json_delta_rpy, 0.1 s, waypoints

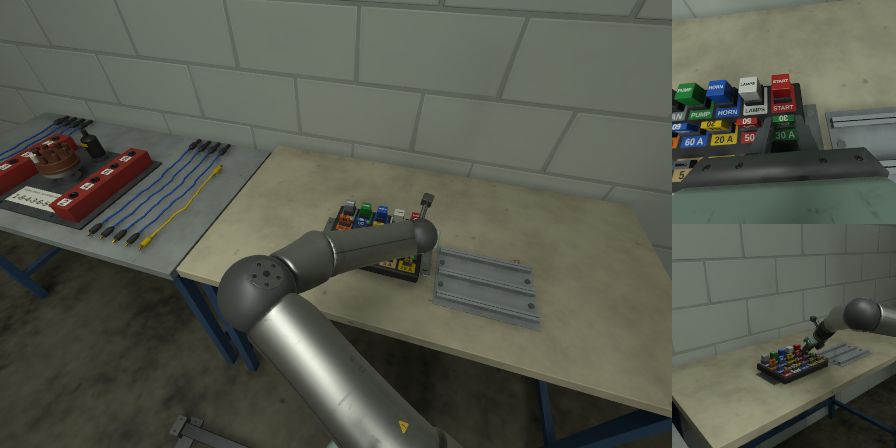R 623 130 62, 70 0 -71, -1 -100 0, 30. Base. Camera 10 173 688, 67 20 -71, 28 -96 0

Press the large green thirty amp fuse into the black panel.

{"arm": {"position": {"x": -0.5, "y": 0.1, "z": 0.8}, "rotation": {"roll": -0.3, "pitch": -0.2, "yaw": 0.1}, "grip": 0.34}, "base": {"forward": -0.1, "left": -0.5, "turn_left": 0.0}}
